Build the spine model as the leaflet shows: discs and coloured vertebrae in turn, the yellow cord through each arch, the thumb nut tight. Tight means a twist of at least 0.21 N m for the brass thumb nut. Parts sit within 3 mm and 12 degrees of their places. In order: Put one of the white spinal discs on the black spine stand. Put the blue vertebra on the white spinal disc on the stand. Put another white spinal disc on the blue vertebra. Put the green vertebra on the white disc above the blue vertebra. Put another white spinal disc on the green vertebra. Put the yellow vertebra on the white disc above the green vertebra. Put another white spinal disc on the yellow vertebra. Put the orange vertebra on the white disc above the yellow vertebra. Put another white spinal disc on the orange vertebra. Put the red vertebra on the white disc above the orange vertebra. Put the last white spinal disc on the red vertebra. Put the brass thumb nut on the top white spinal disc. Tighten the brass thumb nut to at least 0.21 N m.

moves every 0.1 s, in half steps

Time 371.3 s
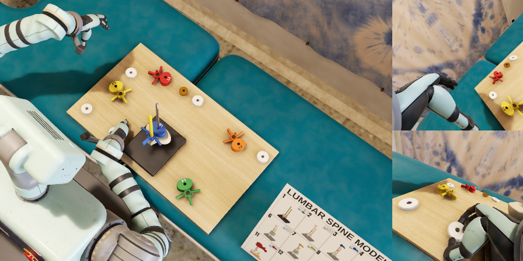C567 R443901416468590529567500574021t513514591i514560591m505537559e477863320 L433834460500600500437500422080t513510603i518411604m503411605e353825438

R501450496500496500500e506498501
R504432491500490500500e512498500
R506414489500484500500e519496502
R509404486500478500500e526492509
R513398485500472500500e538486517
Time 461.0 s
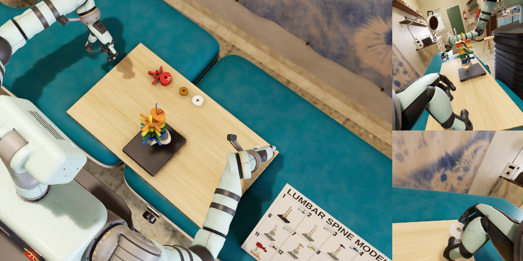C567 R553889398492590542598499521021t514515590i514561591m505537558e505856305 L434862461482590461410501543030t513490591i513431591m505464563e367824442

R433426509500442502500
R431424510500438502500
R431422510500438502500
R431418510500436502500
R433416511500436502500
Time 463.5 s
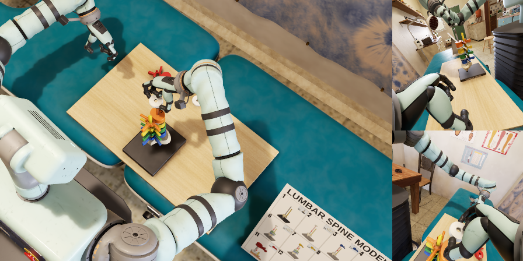C567 R476830407470590468428500569021t514515590i514561591m505537558e523820342 L434862461482590461410501543030t513490591i513431591m505464563e367824442

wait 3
R501496496
hold
R501498496
hold
hold
R501498494t501501500i500497500
R503498493m500500499
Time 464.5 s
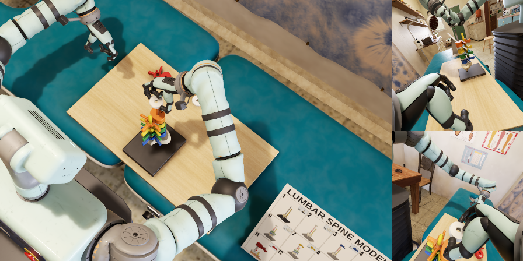C567 R477830407470590469428500569021t514515591i514561592m505537558e523820341 L434862461482590461410501543030t513490591i513431591m505464563e367824442

Rt501502500
R501500496
R499502496
R499504496
R500504498
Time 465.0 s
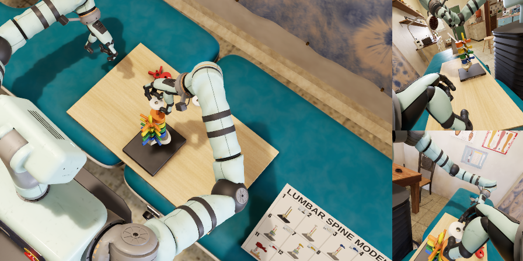C567 R477831407470590468428500569021t515515591i514561592m505537557e523821340 L434862461482590461410501543030t513490591i513431591m505464563e367824442

R500504498
R501504496
R501506496
R500510498
R500512498
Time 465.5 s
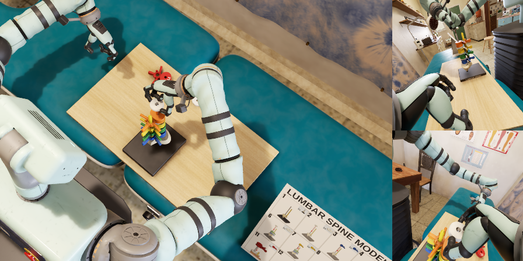C567 R477834407470590468428500569021t515515591i514561592m505537557e523822340 L434862461482590461410501543030t513490591i513431591m505464563e367824442

R499518496
R499526496
R500534498
R501538496
R501532496
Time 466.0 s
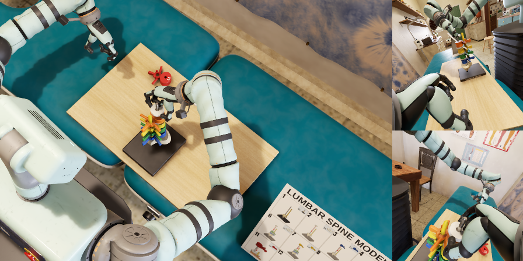C567 R477843407470590468428500569021t515516591i514561592m505537557e521827338 L434862461482590461410501543030t513490591i513431591m505464563e367824442

R499522496e487518498
R499514496e490514500
R500508498e494508501
R500506498
R501506496
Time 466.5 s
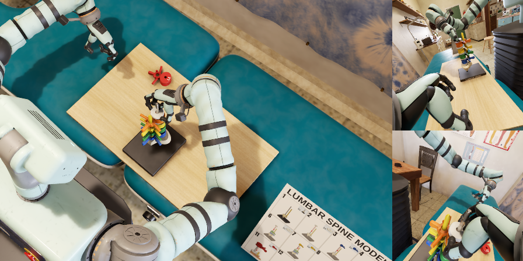C567 R477847407470590468428500569021t515516591i514561592m505537557e519830337 L434862461482590461410501543030t513490591i513431591m505464563e367824442

hold
hold
Rt499501499i500498499
Rt500501500i500499500
Rt500499500i500501500
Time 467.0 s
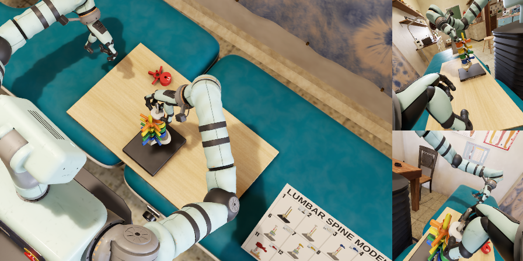C567 R477847407470590469428500569021t514516591i514561592m505537557e519831337 L434862461482590461410501543030t513490591i513431591m505464563e367824442

Rt500498500i500501500
R500498498t500497500i500502500
Rt499497500i500503500
Rt499497500i499504500
Rt500498500i499504500
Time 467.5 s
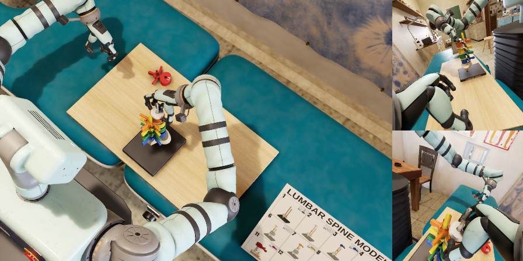C567 R477847407470590469428500569026t514512591i513565591m505537557e519831337 L434862461482590461410501543030t513490591i513431591m505464563e367824442

R502496498i499505500
R507492505t500498500i499507500m500500502
R513484512t499498500i500503500m500500504
R523476522
R533472532i500499500m500500503
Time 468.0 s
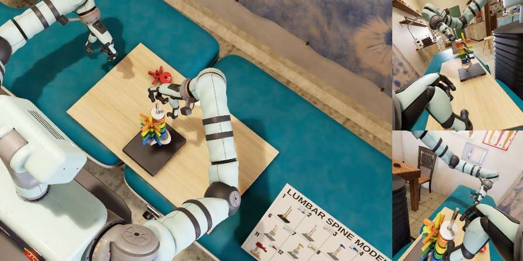C567 R481844411470590468428500569031t513509591i513570591m505536561e519827340 L434862461482590461410501543030t513490591i513431591m505464563e367824442

R533472530
R525476524
R513486512
hold
R499496496
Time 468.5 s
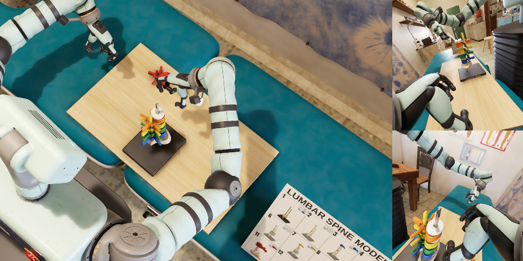C567 R486841416470590468428500569031t513509591i513570591m505536562e519821345 L434862461482590461410501543030t513490591i513431591m505464563e367824442

hold
hold
Rt500499503i499502504
Rt502494509i499508510
Rt500487512i500515512
Rt498483510i501514509
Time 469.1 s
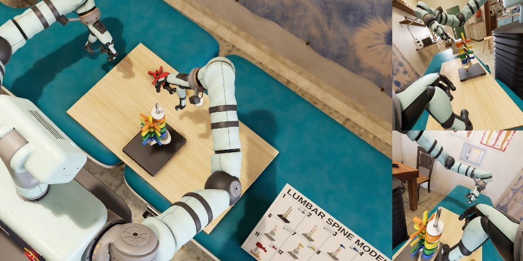C567 R486840416470590468428500569046t514500601i512582603m505536562e519822345 L434862461482590461410501543030t513490591i513431591m505464563e367824442

Rt500487505i502510503
Rt500492500i501504500
Rt500497499
hold
hold
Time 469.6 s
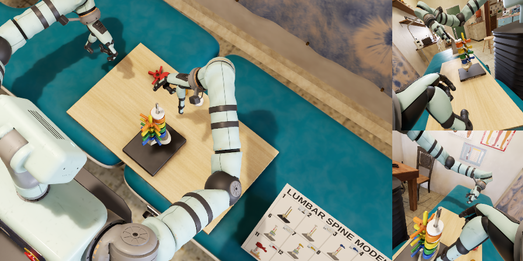C567 R486840416470590468428500569060t513490603i513589604m505536562e519822345 L434862461482590461410501543030t513490591i513431591m505464563e367824442

hold
R500502508500506500500t500507501i500493501 L494488491
R501508524500516500500t500513502i500487502 L488476482
R501514547502530500500t500516501i500484501 L478462470
R499520567502542500500t500507501i500493501 L469450459e454490495
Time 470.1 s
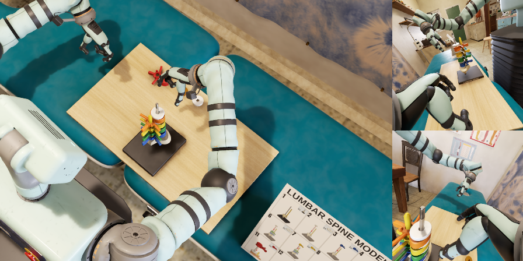C567 R486844424465590474440500580041t513502605i513575605m505536562e517822347 L430856456482590461410500543030t513490591i513431591m505464563e362822441

R497524584502554500500t501518500i501482500m500500498 L464448452e450488494
R498528592502562500500t500502500i500498500m500500501 L462452453
R497528588502562500500t500507500i500493500m500501500 L472464463
R497522576502554498500t499497499i499506499m500500501 L483476475
R499516555504540497500 L491488485
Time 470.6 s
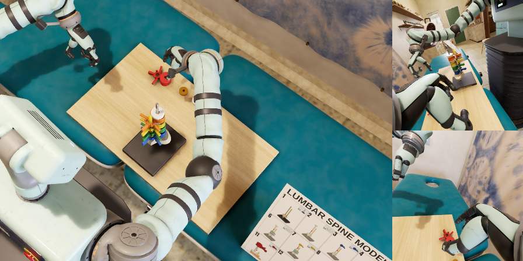C567 R484851448457590493487501599031t513510605i513569605m505537562e508822355 L423847447482591461410501543030t513490591i513431591m505464563e349819439

R500510533504526499500
R500502512502514500500t500498500
R500498502
hold
R499496496502500500500
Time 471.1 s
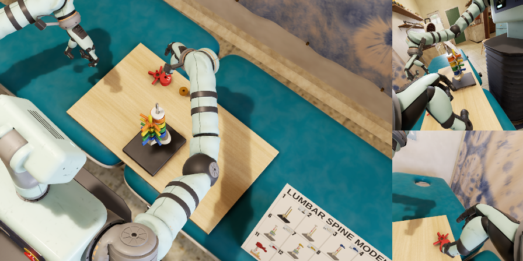C567 R485852451457590498496500600035t512507604i513572605m505537562e506822356 L422847447482590461410501543030t513490591i513431591m505464563e349818439

hold
hold
hold
R499506496e495512505 L502506498e503500505
R500522498e497530507 L502520498e498504511
R502538498e505546507 L500534498498500502500e497514515
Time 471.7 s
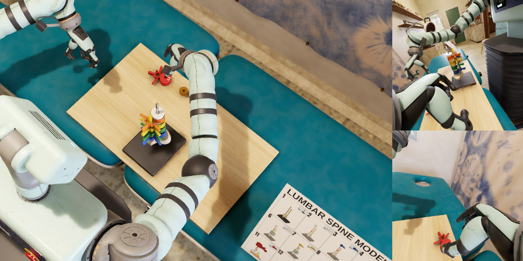C567 R484855451457590498495500600035t512507604i513572605m505537562e506826356 L423850447482590461410501543030t513490591i513431591m505464563e348819440

R502548498498500500500e509554504 L500546500e496524513
R502552498e509556504 L502550500e496530511
R502542498e511554504 L502542498e496532511
R499534496e513552505 L499536496e498532511
R499536496e513552505 L499536496e498534511
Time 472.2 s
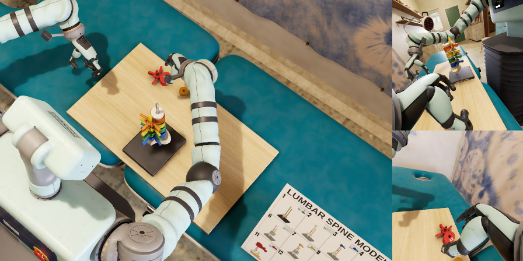C567 R485869452456590497496501600035t512507604i513572605m505537562e509842357 L423863447481590460410500543030t513490591i513431591m505464563e347827443

R499536496e515552505 L499536496e498534511
R500536498e518550507 L502536498e498534511
R500536498e518550507 L500536498e498532511
R502532498e520550506 L499534496e498530511
R499526496e522548508 L499528496e498528511
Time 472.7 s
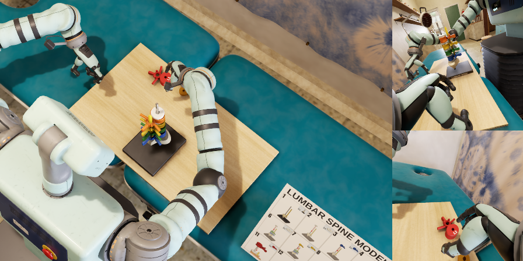C567 R485880452457590497496501600035t512507604i513572605m505537562e514856358 L423874447481590460410500543030t513490591i513431591m505464563e345835446

R499516496502500500500e526542509 L499518496e496524513
R499502496e520518506 L499504496502500498500e498510509
R499494496e509500502
hold
hold
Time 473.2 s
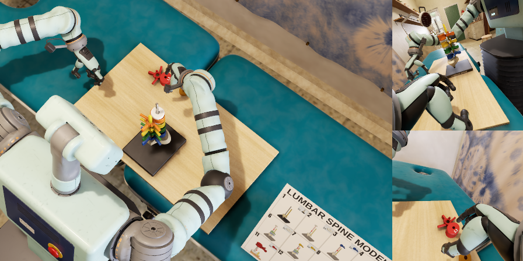C567 R485882451457590498496500600035t512507604i513572605m505537562e519861359 L423876447482590461410501543030t513490591i513431591m505464563e343837447

hold
R502508508500506500500
R500514518500512500500
R496520531500520502500
R496524540502528500500
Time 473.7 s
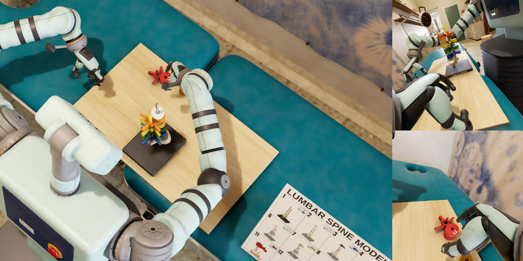C567 R484885456456590502505501600035t512507604i513572605m505537562e516862361 L423877447482590461410501543030t513490591i513431591m505464563e344837447

R495520536502526500500
R497512527500520500500
R501506514500512500500
hold
hold
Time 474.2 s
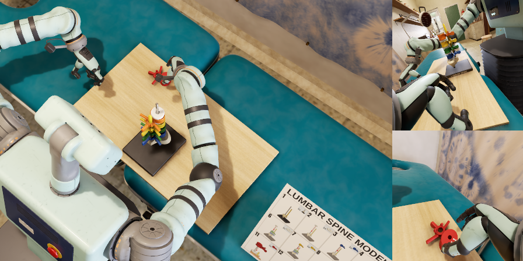C567 R484889463457590508520501598035t512507604i513572605m505537562e512862364 L423877447482590461410501543030t513490591i513431591m505464563e344837447

R499496496
hold
hold
R499508496
R497520495
